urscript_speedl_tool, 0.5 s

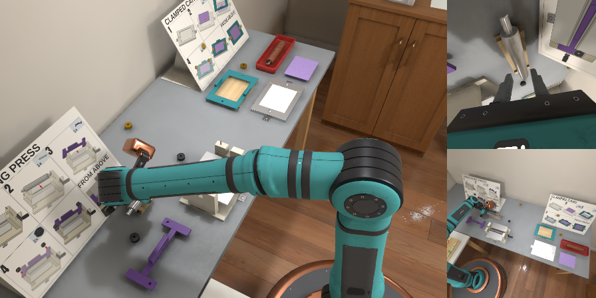R -233 929 688, 10 80 60, -87 -23 44, 37. Camera 1795, -1 75 67, 100 1 0

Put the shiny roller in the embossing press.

speedl(in_tool([0.028, 0.001, 0.050, 0.00, 0.00, 0.00]), a=5)
rq_move(168)
